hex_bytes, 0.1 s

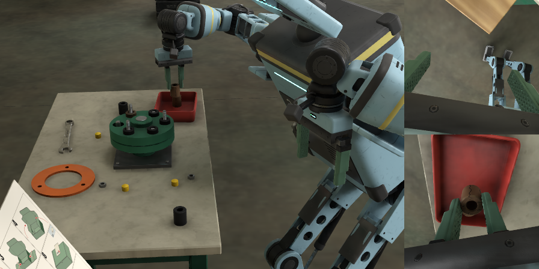R -101 718 1838, 0 100 0, -95 0 -30, 29. L 216 567 1021, 0 100 0, -43 0 90, 110. Base. Camera 817, -1 44 90, 100 2 0

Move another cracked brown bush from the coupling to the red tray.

7FE7F6897800800800CEA800800800800800800000800800800
